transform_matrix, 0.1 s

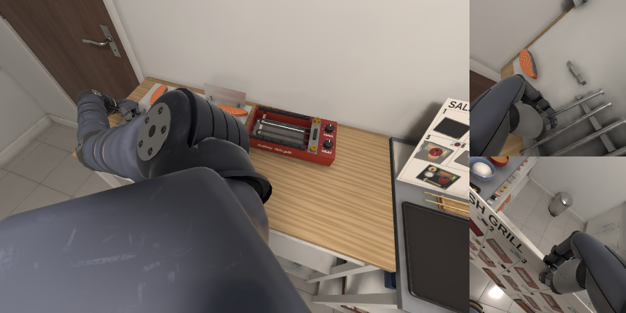R 417 -375 384, -16 14 -98, 73 -65 -21, 0, tips 14 39 124, 20 53 125, 4 50 126, -13 47 121, -27 50 109. L -135 781 41, 0 0 -100, -61 -79 0, 0, tips 15 -37 124, 16 -53 125, 6 -44 68, -10 -40 60, -21 -40 55. Base. Head 73 56. Camera 72 68 696, 17 53 -83, 95 -30 0
right matrix: 0.667 0.728 -0.157 0.417 0.745 -0.653 0.136 -0.375 -0.003 -0.208 -0.978 0.384; gripper: 0.000; thumb: 0.014 0.039 0.124; index: 0.020 0.053 0.125; middle: 0.004 0.050 0.126; ring: -0.013 0.047 0.121; little: -0.027 0.050 0.109
left matrix: 0.794 -0.608 -0.002 -0.135 -0.608 -0.794 0.005 0.781 -0.005 -0.002 -1.000 0.041; gripper: 0.000; thumb: 0.015 -0.037 0.124; index: 0.016 -0.053 0.125; middle: 0.006 -0.044 0.068; ring: -0.010 -0.040 0.060; little: -0.021 -0.040 0.055
base: 0.000 0.000 0.000
head: 1.266 0.978

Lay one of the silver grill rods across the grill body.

right matrix: 0.667 0.728 -0.157 0.417 0.745 -0.653 0.136 -0.375 -0.003 -0.208 -0.978 0.385; thumb: 0.013 0.055 0.118; index: 0.020 0.044 0.121; middle: 0.004 0.047 0.125; ring: -0.012 0.045 0.121; little: -0.027 0.049 0.109
left matrix: 0.809 -0.588 -0.003 -0.127 -0.588 -0.809 0.005 0.777 -0.005 -0.002 -1.000 0.063; thumb: 0.015 -0.044 0.122; index: 0.018 -0.047 0.123; middle: 0.006 -0.044 0.066; ring: -0.010 -0.040 0.059; little: -0.021 -0.040 0.053
head: 1.265 0.978
